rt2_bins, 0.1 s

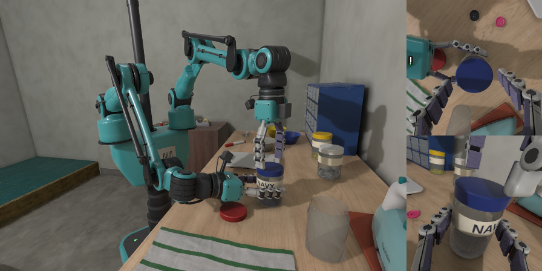R 734 85 50, 30 93 -20, 95 -31 0, 68. L 733 80 136, 0 0 -100, -15 99 0, 83. Camera 1093 -366 349, -81 53 -25, 55 83 -6

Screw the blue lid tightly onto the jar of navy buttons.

0 128 128 128 128 128 128 126 128 128 128 128 128 128 159
